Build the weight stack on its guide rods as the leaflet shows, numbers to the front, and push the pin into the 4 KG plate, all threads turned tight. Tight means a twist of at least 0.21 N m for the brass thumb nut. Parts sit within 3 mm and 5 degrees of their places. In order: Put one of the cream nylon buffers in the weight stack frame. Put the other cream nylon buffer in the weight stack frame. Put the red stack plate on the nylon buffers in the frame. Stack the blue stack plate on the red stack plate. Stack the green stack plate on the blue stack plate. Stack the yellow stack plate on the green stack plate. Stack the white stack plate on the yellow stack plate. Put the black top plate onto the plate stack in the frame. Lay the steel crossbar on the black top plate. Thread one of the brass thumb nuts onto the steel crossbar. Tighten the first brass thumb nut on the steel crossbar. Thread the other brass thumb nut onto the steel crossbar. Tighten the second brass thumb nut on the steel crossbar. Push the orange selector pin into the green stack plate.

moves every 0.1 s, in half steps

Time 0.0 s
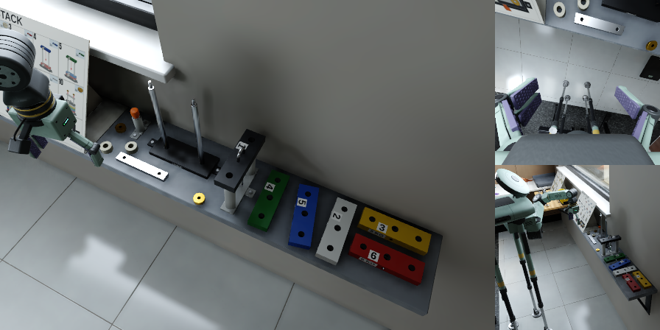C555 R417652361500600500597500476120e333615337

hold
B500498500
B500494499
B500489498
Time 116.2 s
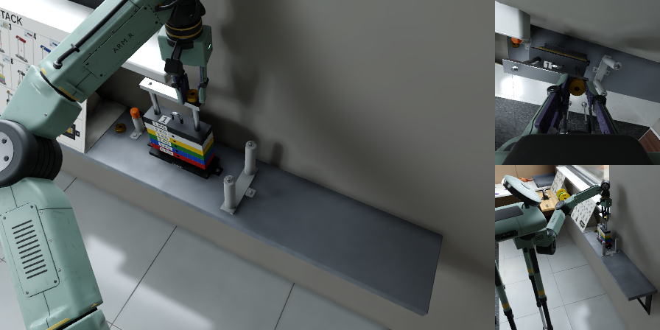C555 R479633389500600500595500469027e422610331

R497504502500624500500
R497504502500626500500e497500499
R497504502500626500500e498494497
R498504504500626500500
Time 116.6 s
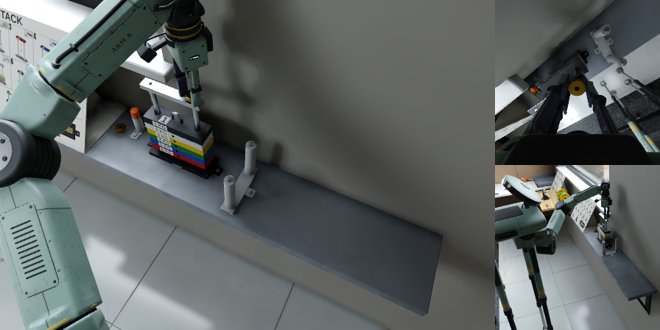C555 R479633389500600500534500406027e421610330

R498504504500624500500e500500500
R498504504500624500500e498494497
R498504504500626500500e500502500
R499504503500622500500e499498498
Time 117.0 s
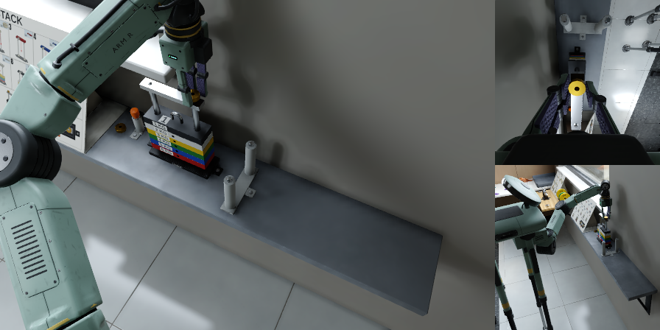C555 R479633389500600499448499415027e422610331

R499504503500624500500e499498498
R499502503500618500500
R499500503500576500500
R499496503500530500500
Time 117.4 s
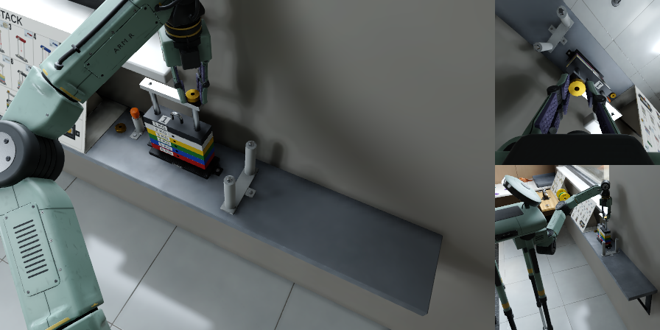C555 R479633389500600500403500474027e422611331

R499494503
hold
hold
R498498501502448499510e498482492
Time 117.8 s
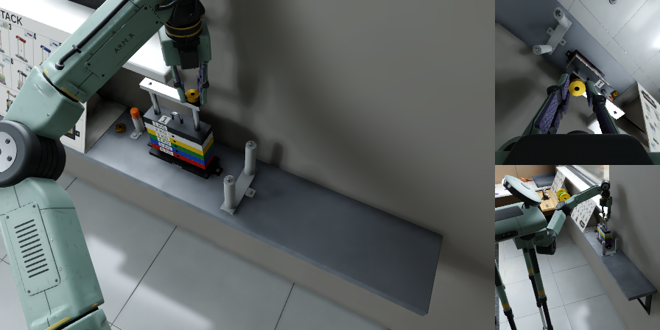C555 R479633389500600499403499474027e422611331

R498500501503398501500
R498500501501376502500e496476486
R500500500500378500500
R502498499500376500500e501474486
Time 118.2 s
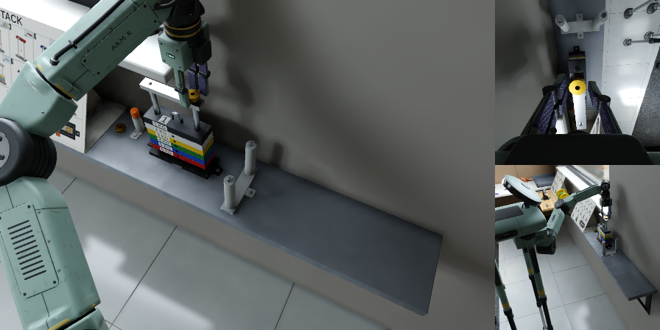C555 R479633389500600500458500409037e421607329

R500500500500376500500
R500500500500374500500e502472483
R500500500502374499500
R500498500502376499500
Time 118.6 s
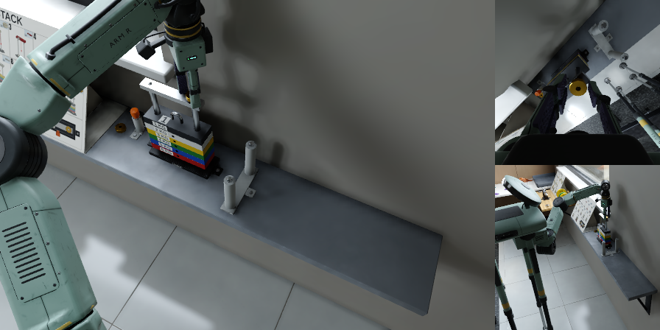C555 R479633389500600500545500411037e422602326

R500500500500376500500
R500500500500376500500e500498500
R500500500500376500500e499504503
R500500500500376500500
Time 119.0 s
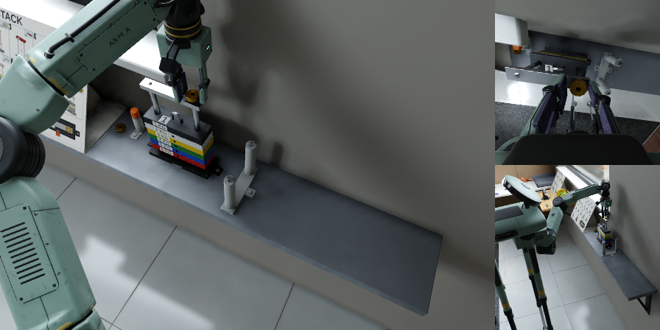C555 R479633389500600500598500481037e422600325

R500500500500378500500e501502502
R500500500500376500500
R500502500500376500500e498506504
R500500500500376500500
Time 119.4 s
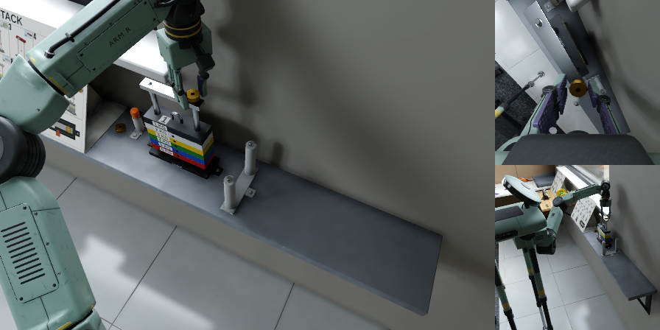C555 R479633389500600500576501565037e422600325

R500500500500378500500e500502500
R500500500500378500500
R500500500500376500500e499504503
R500498500501376502500
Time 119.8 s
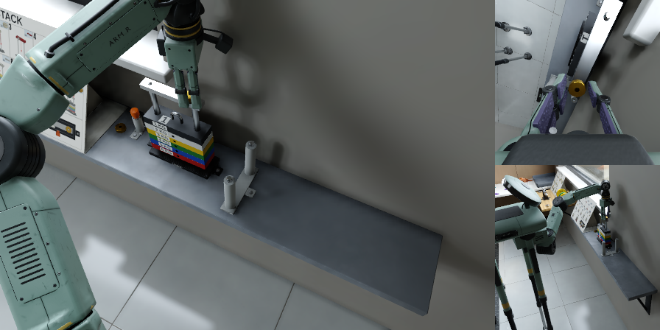C555 R479633389500600499497500600037e422600325

R500500500501390502486
R500500500500474500500
R500500500500568500500
R500502500500614500500e496526514
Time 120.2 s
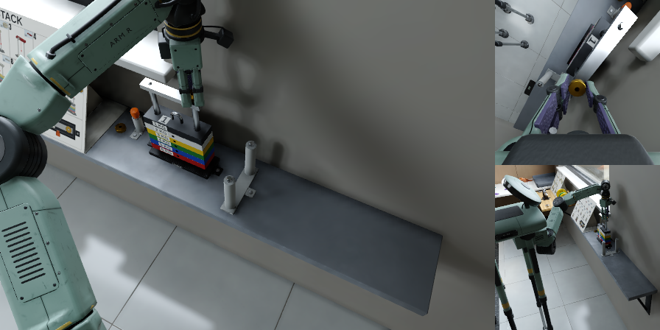C555 R479633389499600500498500600028e422601326

R500502500500624500500
R498502501499626498500e495526512
R498502501499624498493
R497502499500624500504
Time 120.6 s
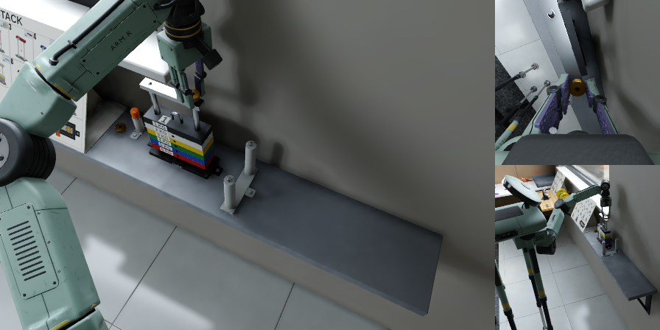C555 R479633389500600500577500563028e421607329

R497502499501622502500e503520512
R497502499499622503500
R497502499498622501500e502504503
R496502500498624501500e499494498
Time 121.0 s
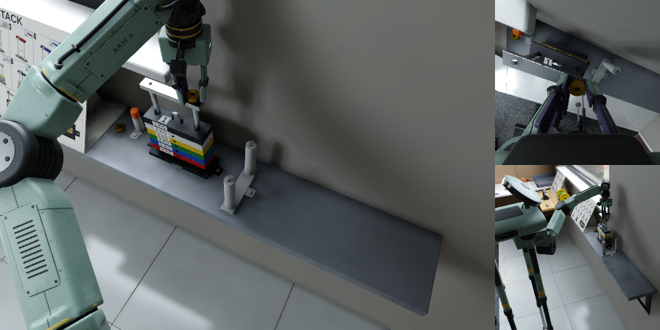C555 R479633389500600500598500480027e422610331

R497502502500626500500
R497502502500626500500e499498498
R497502502500626500500e501492497
R497502502500624500500
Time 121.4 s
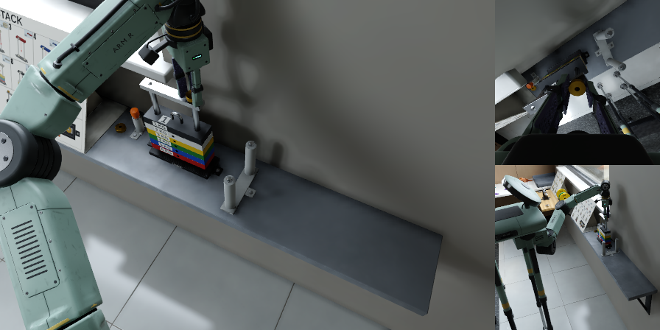C555 R479633389500600500544500410027e422610330

R497500502500622500500e499498498
R497500502500622500500e497492495
R497502502500624500500e498502501
R498500501500626500500e498498497
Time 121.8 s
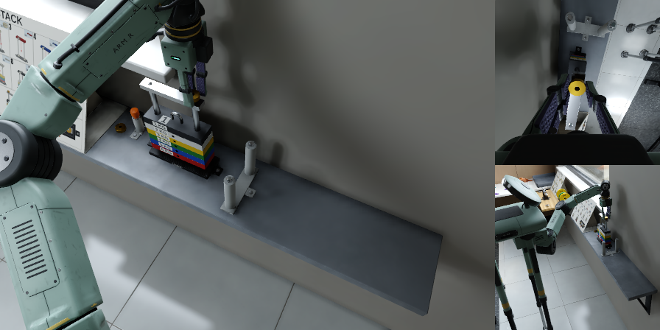C555 R479633389500600499458499409027e422610331

R498500501500626500500e499498498
R498502501500624500500e501502502
R498500501500616500500e497496495
R498500501500576500500
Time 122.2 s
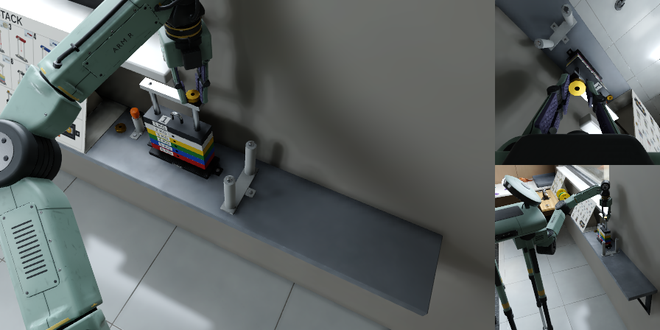C555 R479633389500600500404500471027e422610330

R498500501500530500500
hold
hold
R500500500500450500510e498486492
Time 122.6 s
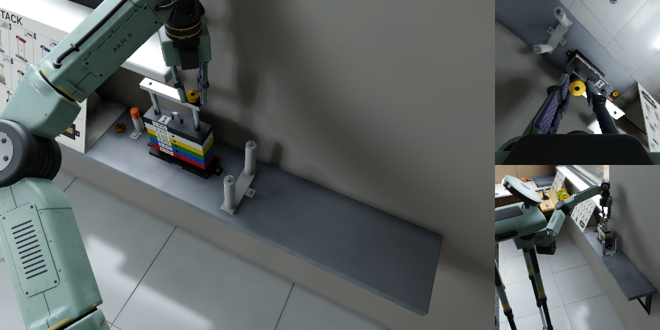C555 R479633389500600500404500473027e422610330

R500500500500400500500
R500500500501378502500e497476483
R500502500501376502500e500472484
R500500500500374500500
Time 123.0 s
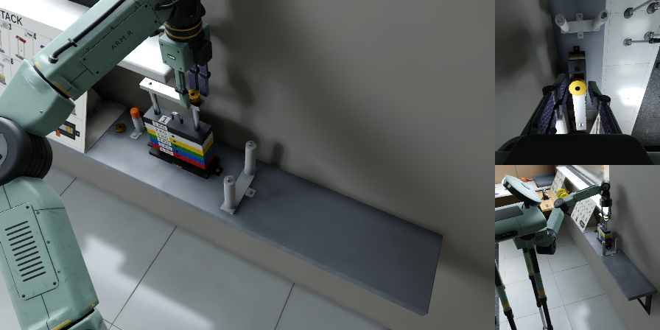C555 R479634389499600500459500409037e421604328

R500498500502376499500e500474484
R500500500500376500500
R499500498500378500500e500490493
R500500500502378499500
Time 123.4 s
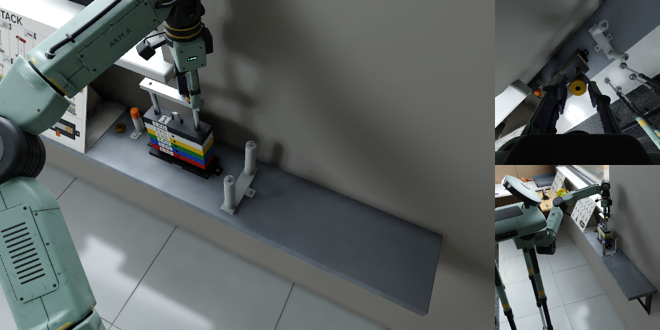C555 R479634389499600500545500411037e422601325

R500500500500378500500e498504501
R500498500500374500500
R501500502500376500500e498506501
R500500500500374500500
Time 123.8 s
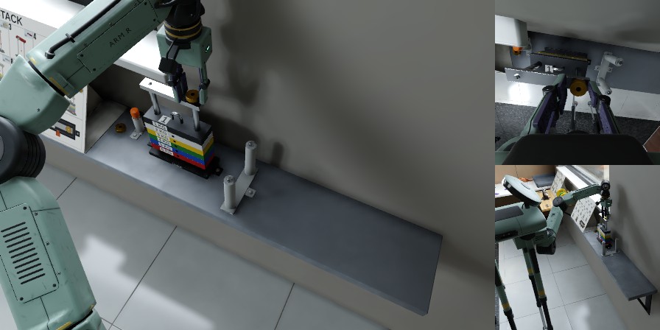C555 R479633389499600500598500480037e422600325

R500502500500374500500e498504501
R500500500500374500500
R500500500500376500500e500500500
R500500500500374500500
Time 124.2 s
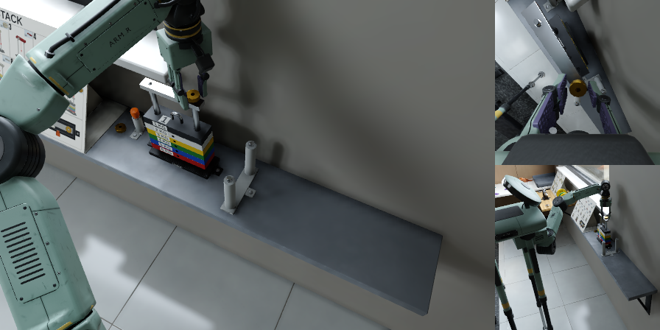C555 R479633389500600499576501565037e422600325

R500500500500374500500e498504501
R500500500501378502500e498504501
R500500500501376502500
R500500500500374500500
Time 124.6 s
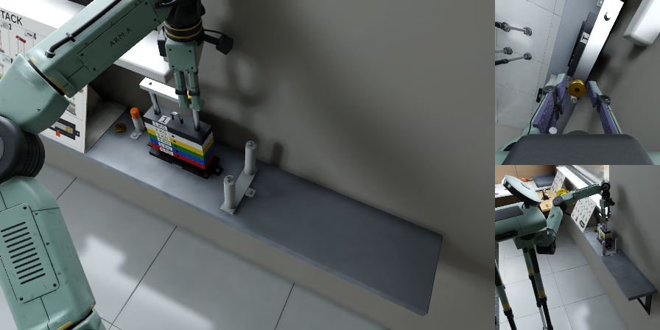C555 R479634389499600500496500600037e422600325

R500498500502392499486
R500500500502476499500
R500500500500566500500
R500502500498614501500e497532518
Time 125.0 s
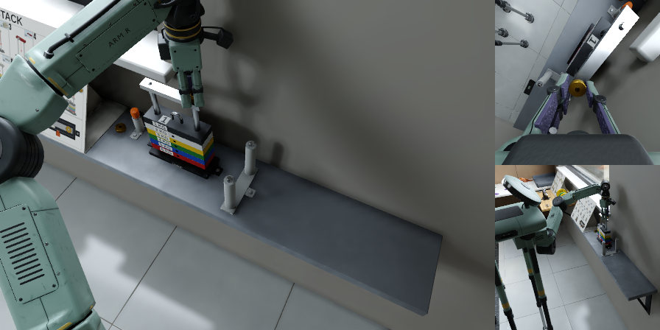C555 R479633389500600500497500600027e422600325

R499500503500626500500
R500500500500626500500e499526514
R500500500500624500494
R500500500500624500500e500522512
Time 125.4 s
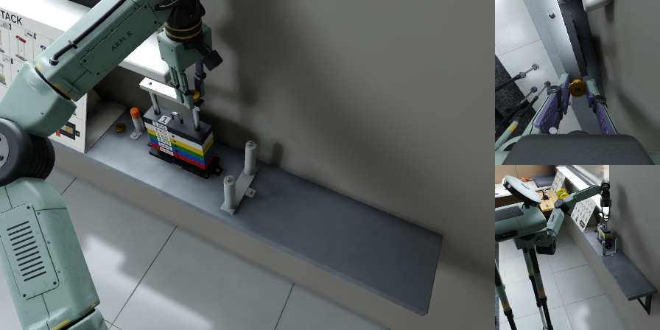C555 R479633389500600500577500564027e421606328

R500500500500622500500
R500500500500624500500e503518512
R497500499498626501500
R497500499498624501500e500498500
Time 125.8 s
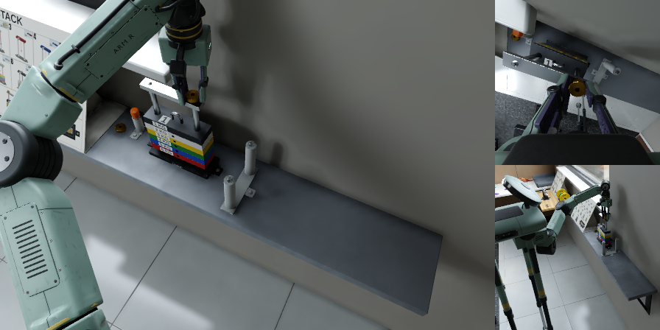C555 R479634389500600500598500480027e422610331

R497500499498626501500e498498497
R497500499500624500500e500502500
R497500499498624501500e501496497
R497500499500624500500e499496498
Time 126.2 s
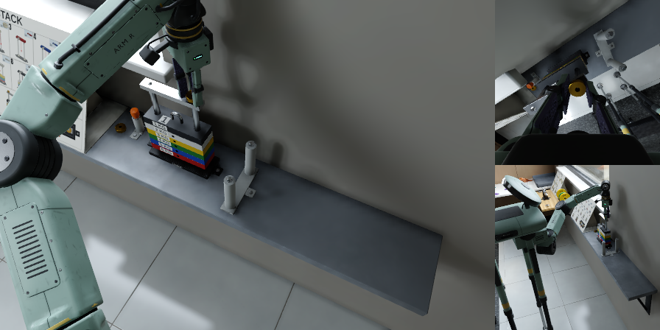C555 R480634389500600500545500411027e422610331

R496500500500624500500e498502501
R496500500498624501500e501494497
R496500500500624500500
R496500500500622500500e500508504
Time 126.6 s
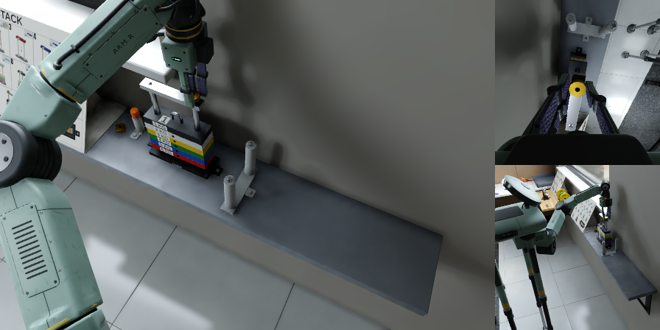C555 R480634389500600500458500409027e421610331

R497500502501626502500e499498498
R497500502501624502500e498496497
R495500503500616500500
R495500503500572500500e500508504
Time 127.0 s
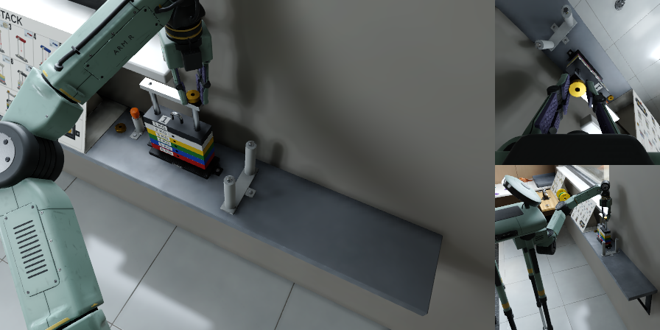C555 R479634389500600500404500472027e422611331

R497500502501528502500
hold
hold
R500500500500500500500
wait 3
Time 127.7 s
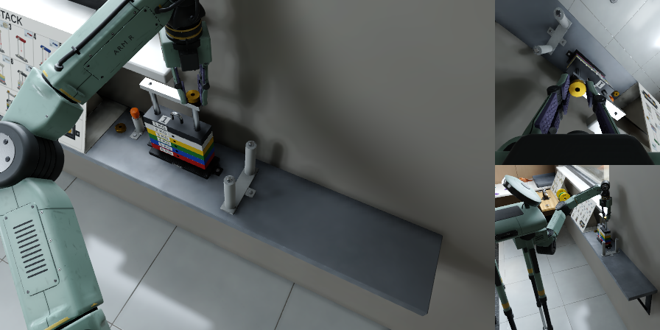C555 R479634388500600500403500477027e421612331

R497500502500448500510e497468483
R497500502500398500500e495456475
R497500502501376502500
R499500503500378500500
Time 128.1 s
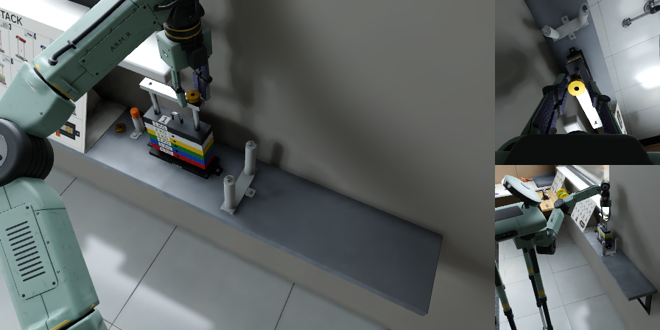C555 R479634389499600500431500428037e421606328

R501500502500374500500
R500500500500378500500e501478486
R499500498500376500500
R500498500502376499500
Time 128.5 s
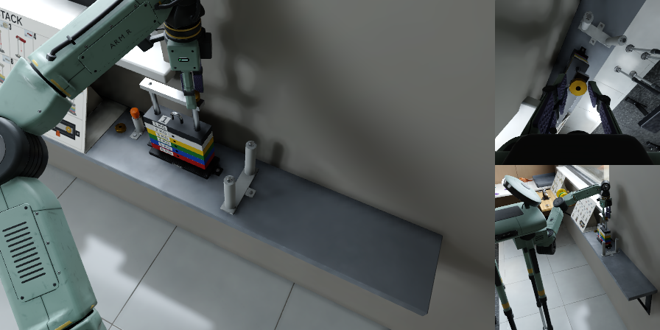C555 R479634389500600500514500401037e422602326

R500500500500376500500
R502500499500376500500e500498500
R500500500500374500500
R500500500500376500500e499504503
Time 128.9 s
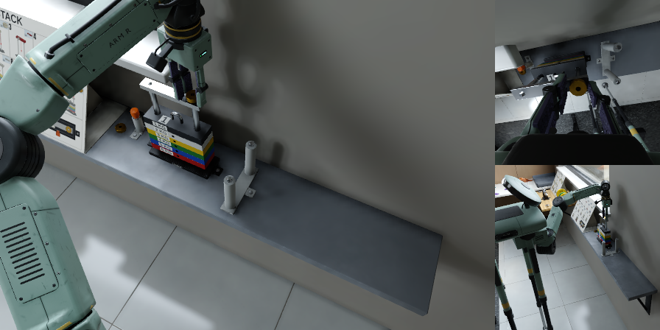C555 R479634389500600500586500449037e422600325

R500500500500374500500
R500500500500374500500e499506503
R500500500500378500500
R500500500500378500500e499506503
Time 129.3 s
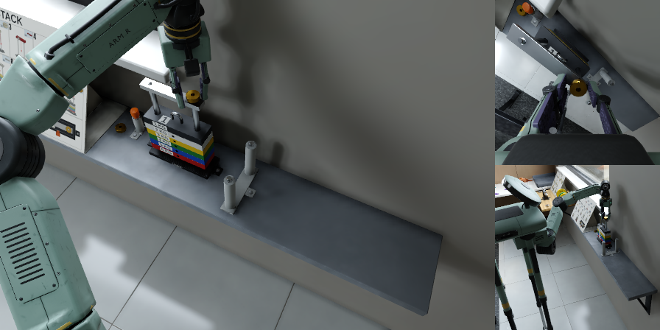C555 R479634389500600500593500536037e422600325

R500500500500376500500
R500500500500374500500e499502503
R500500500501376502500
R500500500500378500500e500500500
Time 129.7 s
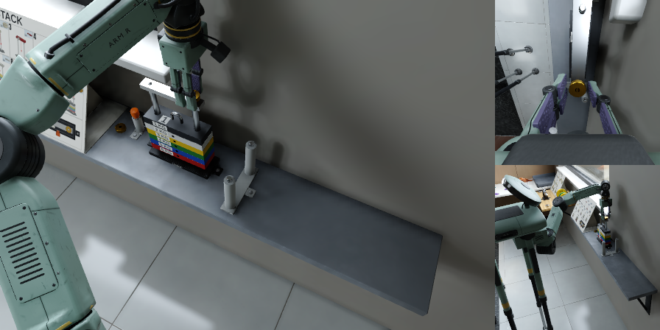C555 R479634389499600500529500596037e422600325

R500500500500378500500
R498500501500392500486
R500500500500478500500
R500500500500566500500
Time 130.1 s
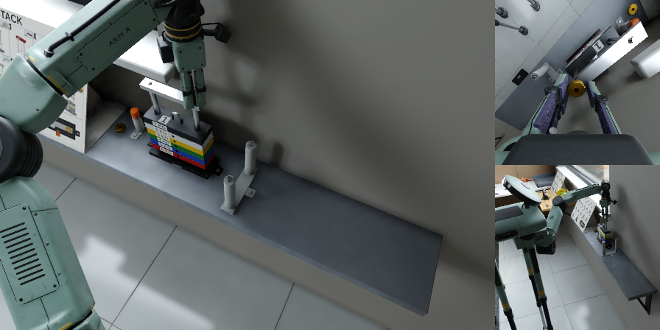C555 R479634389500600500469500595029e422600325

R500502500500612500500
R500502500500624500500e496528514
R500502500500626500500
R500502500500624500495e498524513
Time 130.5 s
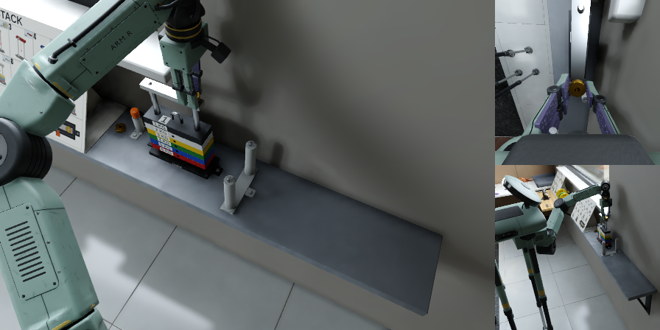C555 R479634389499600500550500586027e421605328

R498502501500628500500
R497502499500628500500e501520513
R497502499498624501500
R497502499498624501500e500502500
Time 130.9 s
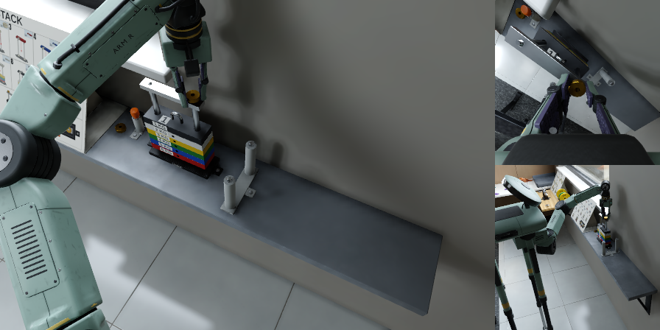C555 R479634389500600500599500512027e422610331

R497502499498622501500e498496497
R497502499500624500500e498504501
R496502500500626500500e495498496
R496502500498622501500e498496497
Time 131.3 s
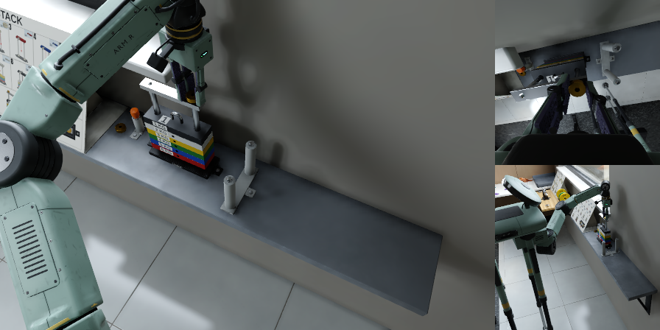C555 R480634389500600500571500430027e421610330

R496502500498622501500e501502502
R496502500501624502500e499498498
R494502501500626500500e497500499
R494502501500624500500
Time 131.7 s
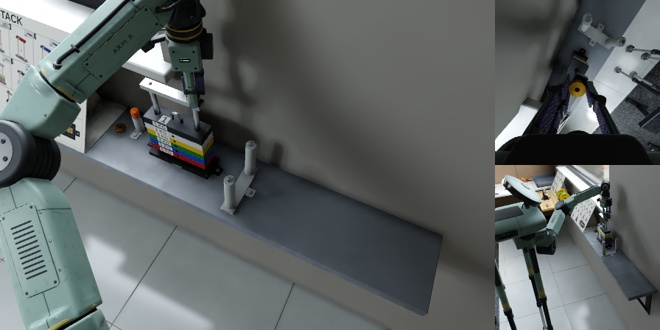C555 R480634389500600500491500400027e421610330

R495502503500626500500e499498498
R495502503501624502500e500494496
R495502503501624502500e500500500
R495502503501616502500e498494497
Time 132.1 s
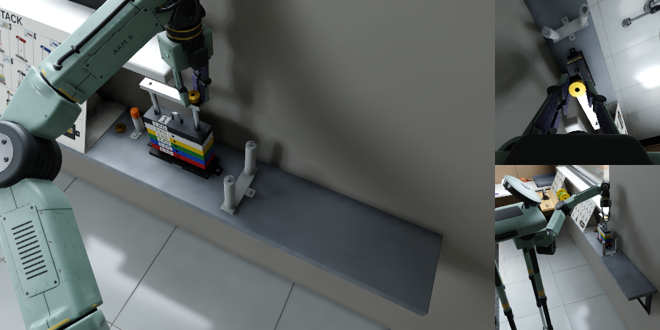C555 R479634388500600500416500446027e421611331

R496500505500574500500
R496500505500526500500
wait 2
R500500500500500500500
hold
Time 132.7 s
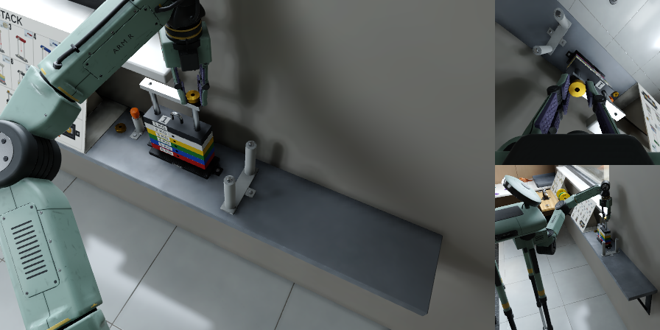C555 R479634388500600499403500477027e421610330

hold
hold
R498500501503448501510
R498500504503398501500e495482487
R497500502500378500500
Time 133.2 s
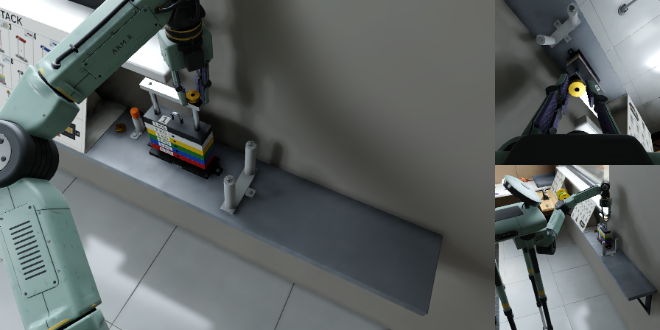C555 R479634389500600500417500444033e421608329

R498500501500376500500e501474486
R500500500500376500500
R500498500500378500500e502470483
R500500500500376500500
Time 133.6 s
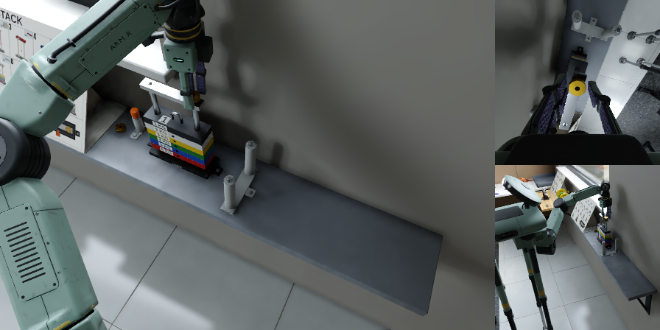C555 R479634389500600500492500400037e421603326

R500500500500378500500
R502500499502376499500e500492496
R500500500500378500500e498502501
R500500500500376500500
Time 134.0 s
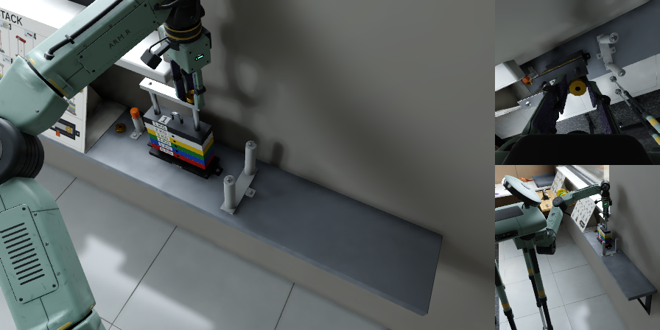C555 R479634389500600500573500431037e421601325

R500500500500376500500e502498499
R500500500500376500500e500504500
R500500500500374500500
R500500500500376500500e499502503
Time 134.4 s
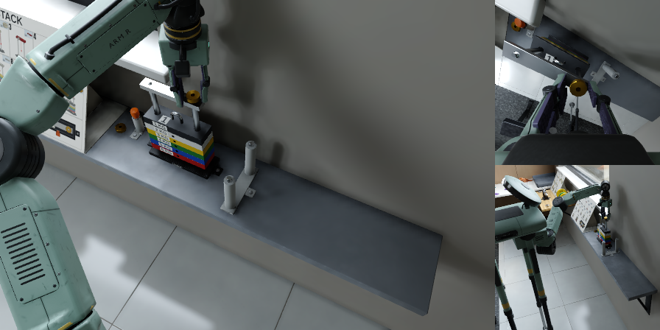C555 R479634389500600500599500515037e422600325

R500500500501378502500
R500500500500376500500e498506504
R500500500500378500500
R500500500500376500500e498504501
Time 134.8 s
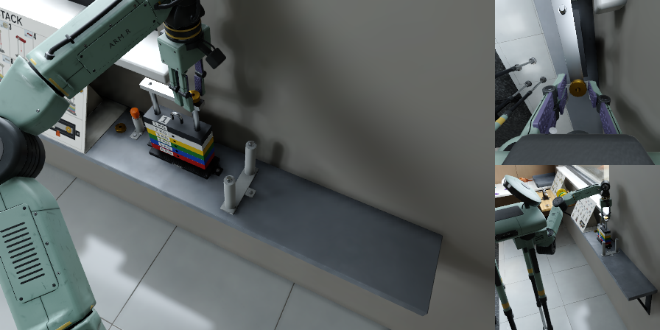C555 R479634389500600500551501586037e421601325

R500500500500376500500
R500500500500376500500
R500500500501392502486
R500500500501474502500e501492495
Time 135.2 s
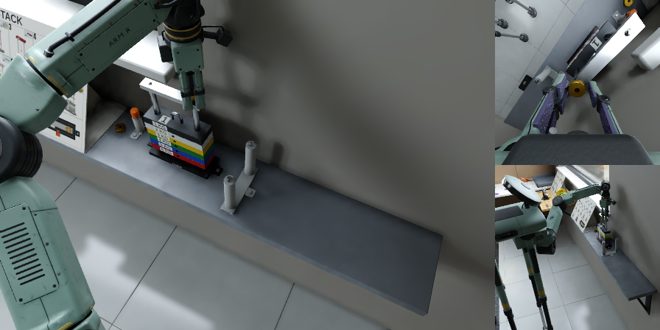C555 R479634389499600500468500595037e422598324

R500500500500566500500
R500500500499614498500e494526513
R500500500499624498500
R502500499500622500500e497528515
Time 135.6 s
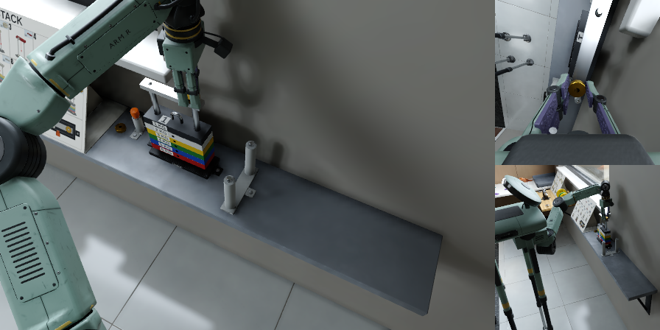C555 R479634389500600500531500595028e421603326

R501500497500626500494
R501500497500624500500e498524513
R499500498498624501500
R498500497498626501500e502522511
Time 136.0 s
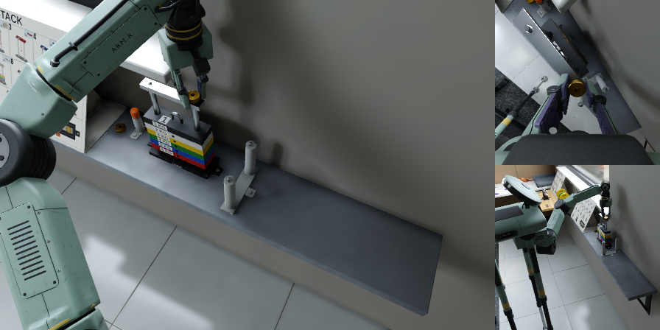C555 R479634389500600501594500535027e421608329

R496500498498624501500
R496500498498626501500e498504501
R496500498498624501500e498494497
R496500498500622500500
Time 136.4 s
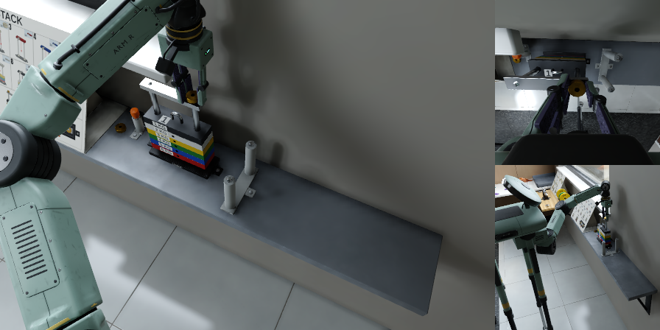C555 R480634389500600500586500449027e421610330

R496500500498626501500e501496497
R496500500498622501500e500492496
R496500500500624500500
R496500500500626500500e500498500
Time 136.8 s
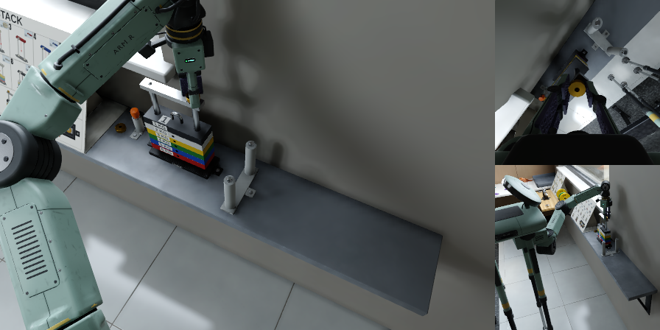C555 R480634389500600500512500401027e421611331

R496500500501622502500e498494497
R495500503501622502500e501502502
R495500503500626500500e499498498
R497500502500624500500e498496497
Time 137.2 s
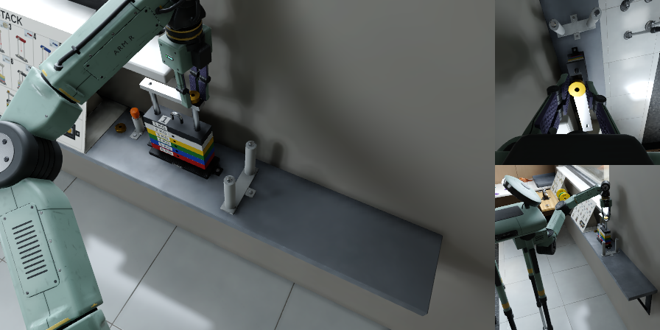C555 R479634388500600500429500429027e421610330

R497500502500612500500
R497500502500572500500
hold
hold
